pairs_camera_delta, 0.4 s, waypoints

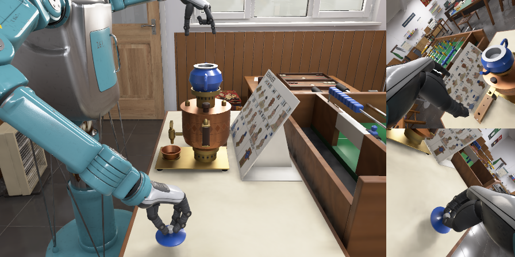R -51 216 653, 8 91 42, 88 -26 40, 7, tips 15 36 123, 23 59 125, 6 57 124. L 26 -345 1059, 9 93 36, -92 -7 39, 61, tips 15 5 124, 15 -98 125, 6 -43 74. Base. Camera 529, -1 -92 -40

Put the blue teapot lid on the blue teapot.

R: position x=+0 y=-5 z=-2 rotation rx=+0.9 ry=-0.2 rz=+0.4 grip=-7 thumb thumb_x=+2 thumb_y=+11 thumb_z=-4 index index_x=-1 index_y=-8 index_z=-3 middle middle_x=+0 middle_y=-4 middle_z=-2 | L: position x=+0 y=+0 z=-1 grip=+1 thumb thumb_x=+0 thumb_y=+0 thumb_z=+0 index index_x=+0 index_y=-1 index_z=+0 middle middle_x=+0 middle_y=+0 middle_z=+0 | base forward=+0 left=+0 turn_left=+0.0
